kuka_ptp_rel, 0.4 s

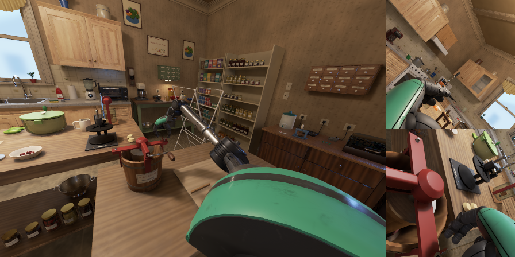R joints 60 65 -23 62 70 -75 -40, 550 -597 1076, 8 -24 -97, 95 32 0, 46, tips 15 16 124, 24 77 125, 7 77 126, -10 40 65, -22 39 59. L joints 18 -4 13 134 13 -45 67, 530 255 1244, 83 -54 9, -51 -82 -25, 96, tips 15 12 123, 21 -106 124, 4 -106 125, -13 -107 122, -28 -104 102. Torso joints 282. Base. Head -60 18. Camera 76 -81 1385, 45 -82 -35, -86 -50 7

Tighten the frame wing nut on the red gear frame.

R: PTP_REL {A1 2.78, A2 -3.20, A3 1.90, A4 -10.87, A5 9.81, A6 -6.08, A7 -36.00}
L: PTP_REL {A1 0.03, A2 0.08, A3 0.10, A4 -0.13, A5 0.13, A6 0.06, A7 0.00}
